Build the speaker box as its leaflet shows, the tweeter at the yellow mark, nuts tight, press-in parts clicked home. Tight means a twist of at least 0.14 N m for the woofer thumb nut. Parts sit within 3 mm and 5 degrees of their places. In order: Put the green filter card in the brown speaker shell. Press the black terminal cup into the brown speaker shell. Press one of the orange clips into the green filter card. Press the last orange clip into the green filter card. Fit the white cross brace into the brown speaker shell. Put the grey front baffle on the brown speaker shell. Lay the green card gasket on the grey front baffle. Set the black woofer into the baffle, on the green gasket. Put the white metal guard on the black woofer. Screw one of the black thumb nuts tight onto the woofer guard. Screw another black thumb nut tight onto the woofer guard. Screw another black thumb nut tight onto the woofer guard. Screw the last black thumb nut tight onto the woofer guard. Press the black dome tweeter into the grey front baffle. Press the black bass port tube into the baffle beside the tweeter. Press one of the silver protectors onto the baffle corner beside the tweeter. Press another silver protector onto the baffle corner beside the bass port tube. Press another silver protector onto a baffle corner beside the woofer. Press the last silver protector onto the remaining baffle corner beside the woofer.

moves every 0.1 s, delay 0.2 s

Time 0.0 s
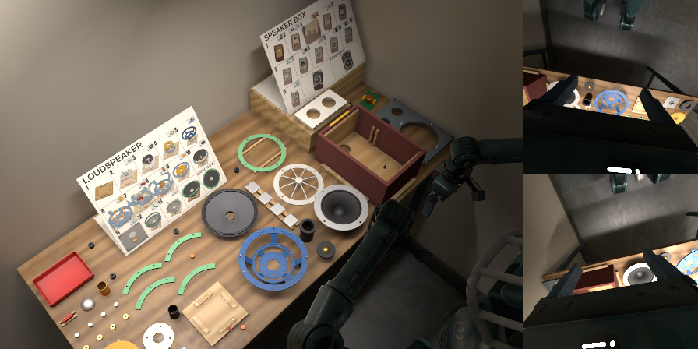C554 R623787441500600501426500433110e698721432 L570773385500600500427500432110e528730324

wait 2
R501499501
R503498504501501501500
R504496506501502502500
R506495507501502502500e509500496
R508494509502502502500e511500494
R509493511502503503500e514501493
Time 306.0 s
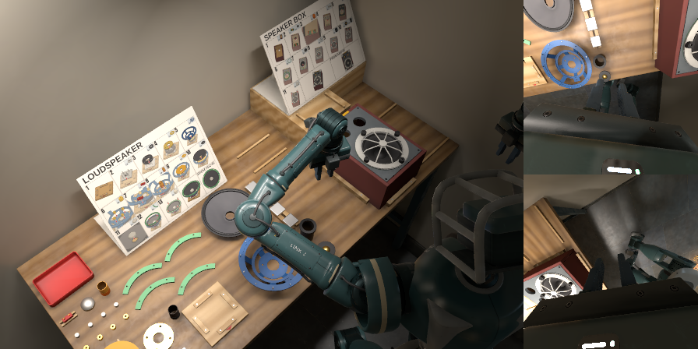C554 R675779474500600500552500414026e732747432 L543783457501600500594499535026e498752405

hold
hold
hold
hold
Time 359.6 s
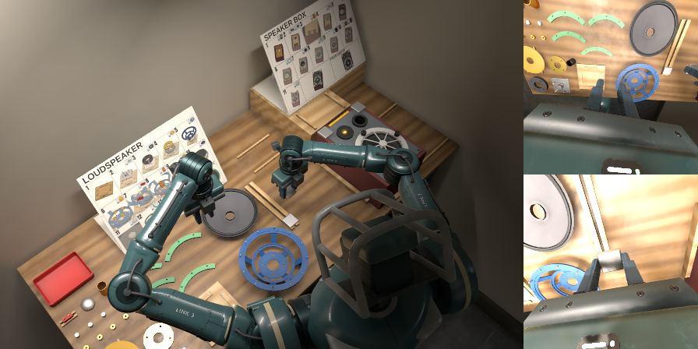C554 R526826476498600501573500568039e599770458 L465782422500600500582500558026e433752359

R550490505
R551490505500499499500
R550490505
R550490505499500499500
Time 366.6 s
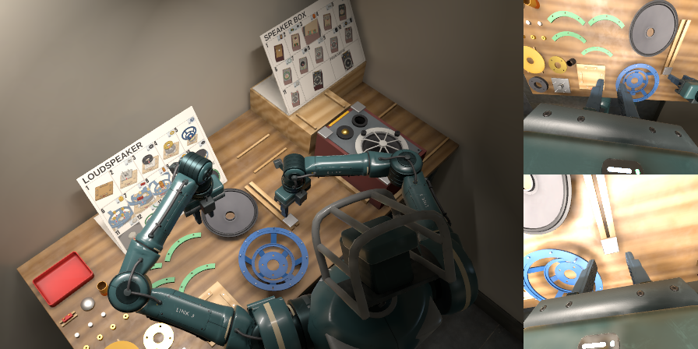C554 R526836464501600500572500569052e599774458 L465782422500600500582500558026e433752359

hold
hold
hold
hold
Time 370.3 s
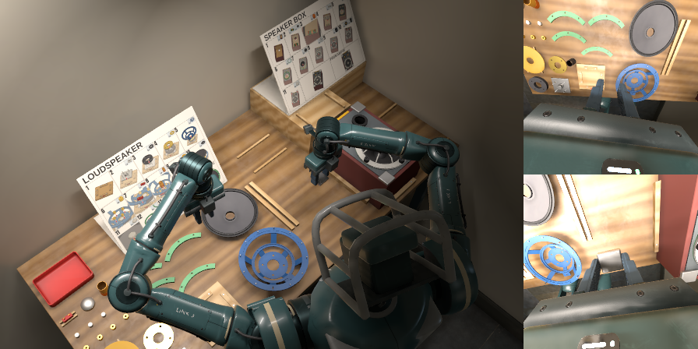C554 R551805476499600500573501568039e624760458 L465782422500600500582500558026e433752359

R547500522
R548500522
R548500522
R547500521
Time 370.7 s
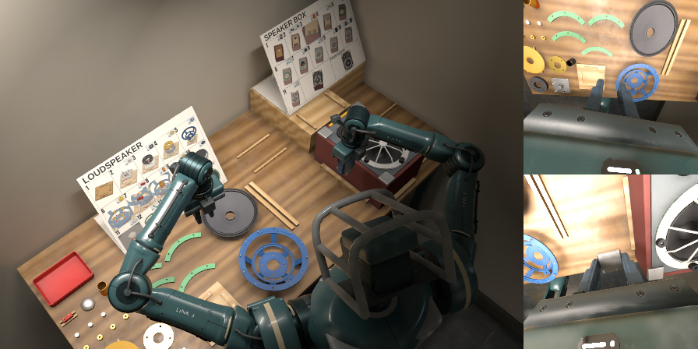C554 R572805486499600500573500569039e639762454 L465782422500600500582500558026e433752359

R547500522500499499500
R548500522
R547500522e520500489
R547500522e517499490
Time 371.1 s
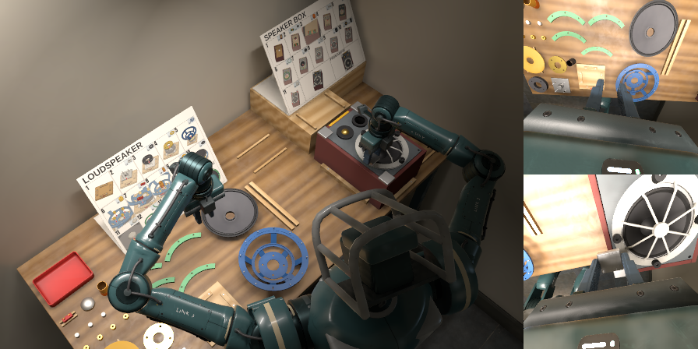C554 R590805494499600500572500569039e648763451 L465782422500600500582500558026e433752359

R548500522e514499491
R548500522
R547500522500500500500
R546504521
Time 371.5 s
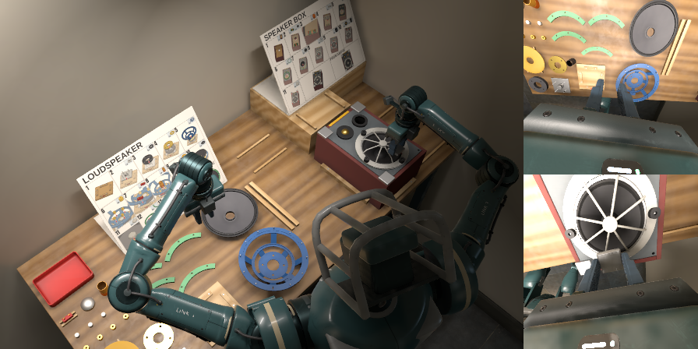C554 R610806504499600500572500569039e656763446 L465782422500600500582500558026e433752359

R542509519
R529516513
R513520506
R503514502
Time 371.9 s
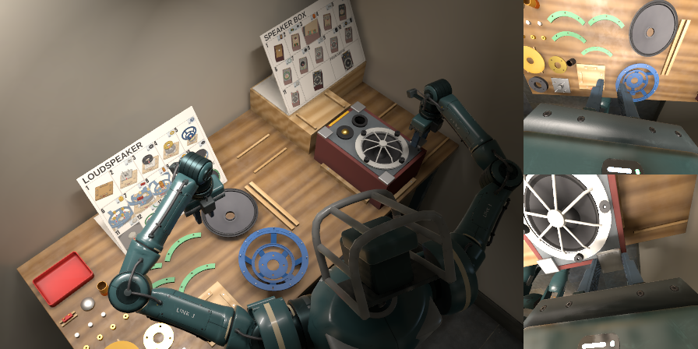C554 R630809513499600500572501569039e658765445 L465782422500600500582500558026e433752359

hold
hold
hold
R500500500
R500501500
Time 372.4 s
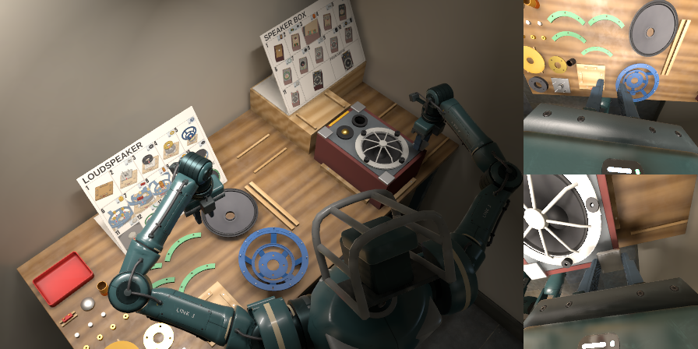C554 R631813514500600500572500569039e659767444 L465782422500600500582500558026e433752359

R500506500501501500500
R500511499502501501500
R501512499
R501510500
R500506500
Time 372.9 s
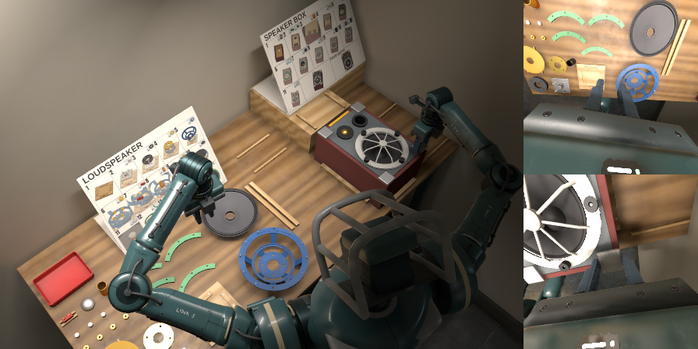C554 R631817513499600502573499569039e660768443 L465782422500600500582500558026e433752359

hold
hold
R500505500
R500510500
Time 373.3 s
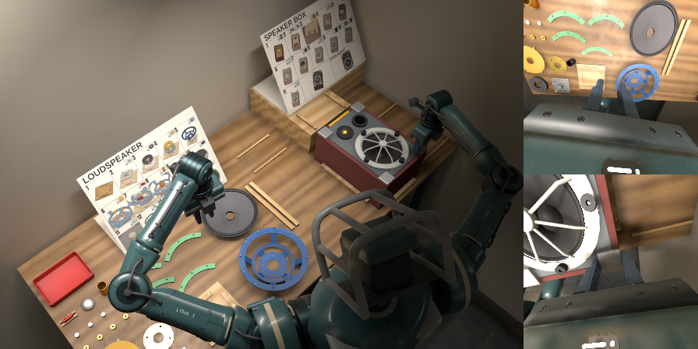C554 R631818513499600502573500569039e660769443 L465782422500600500582500558026e433752359

R500511500
R500514500
hold
hold
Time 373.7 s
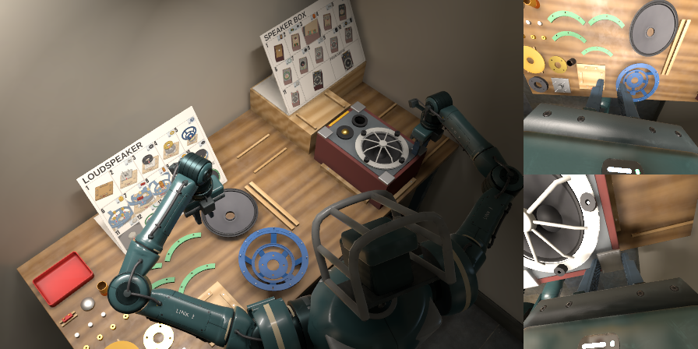C554 R631819513498600503573499569039e660769443 L465782422500600500582500558026e433752359

R500508500
R500504500
R500500500
R500497500
R500496500
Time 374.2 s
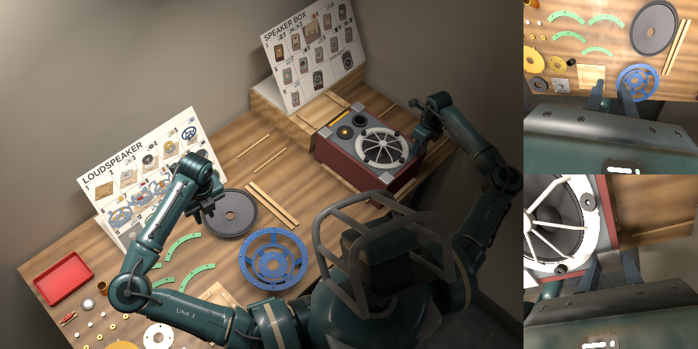C554 R631819513498600502573500569039e661769443 L465782422500600500582500558026e433752359

hold
hold
R500496500500500500510
R500497500500500500508
R500498500
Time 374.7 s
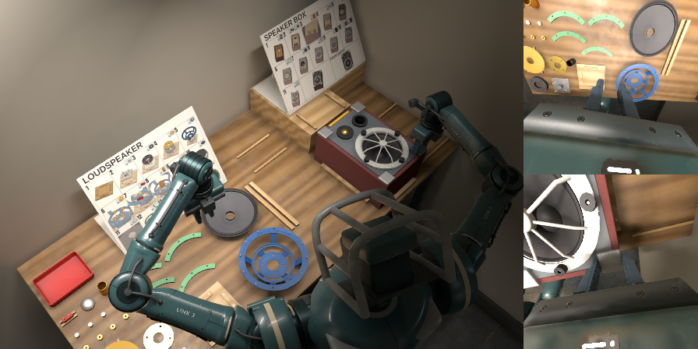C554 R631819513498600502573500569042e661769443 L465782422500600500582500558026e433752359

hold
R500493499
R499478498
R493465493500497499500
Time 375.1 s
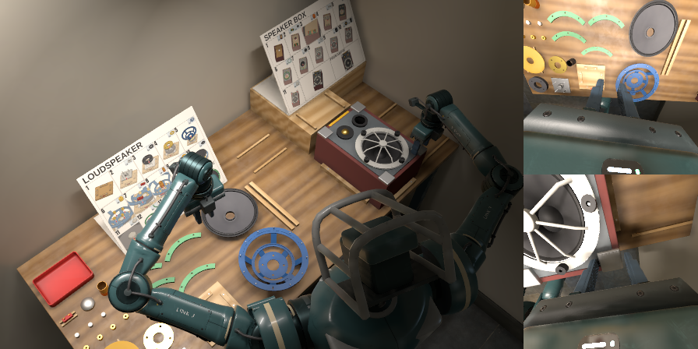C554 R631818513498600502573500569047e660769443 L465782422500600500582500558026e433752359

R485459485499492499500
R478461475499487500500e504485495
R471467468499484500500
R467474463499482499500
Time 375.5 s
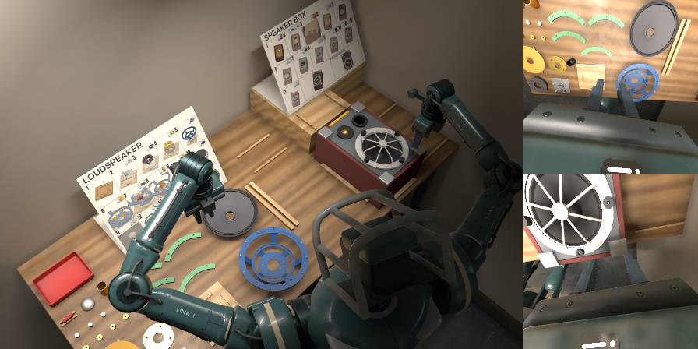C554 R625801507499600502565499576047e661763442 L465782422500600500582500558026e433752359

R465478462499481499500
R465480461499480500500
R465480461499480500500
R465480461498481500500
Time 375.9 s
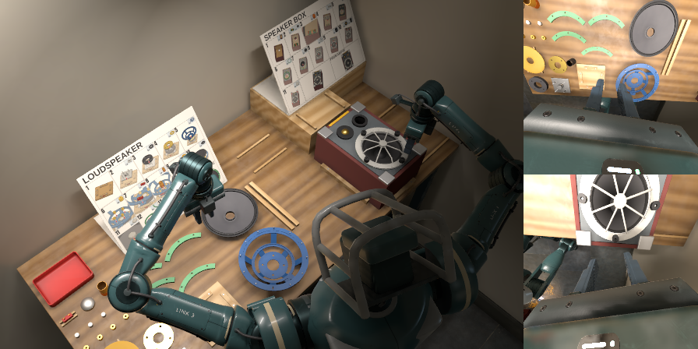C554 R613792493500600501545499589047e662761441 L465782422500600500582500558026e433752359

R465480462498481500500e492482502
R468482466499483500500e491474500
R475486472499486500500e492479500
R484492482499491500500e493488501
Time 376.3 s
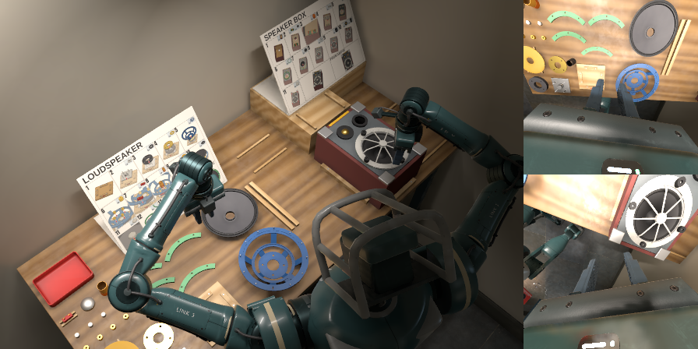C554 R597782475500600501515499599047e658753442 L465782422500600500582500558026e433752359

R493497493e497497501
hold
hold
hold
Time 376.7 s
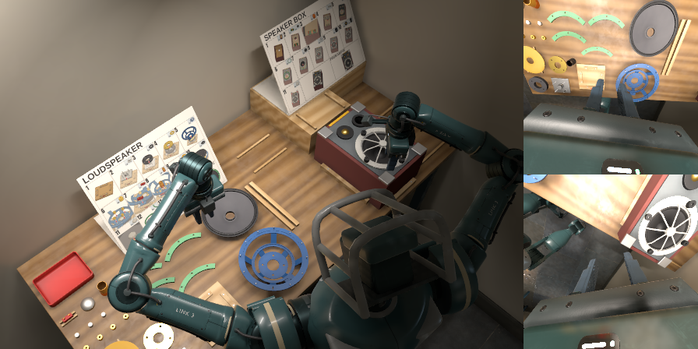C554 R593779470500600500507500600047e657750442 L465782422500600500582500558026e433752359

hold
hold
hold
hold
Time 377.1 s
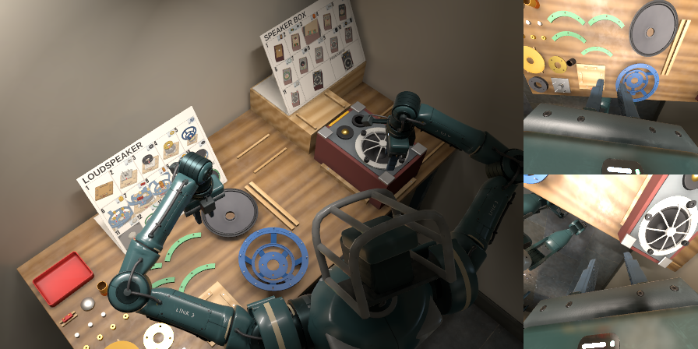C554 R593780470500600500507500600047e657750442 L465782422500600500582500558026e433752359

hold
hold
hold
hold
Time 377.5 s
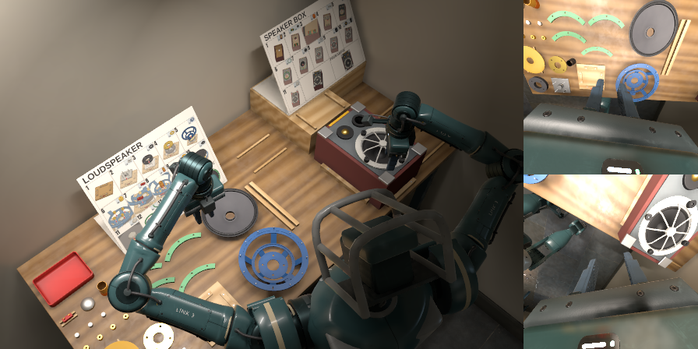C554 R593780470500600500507500600047e657750442 L465782422500600500582500558026e433752359

done
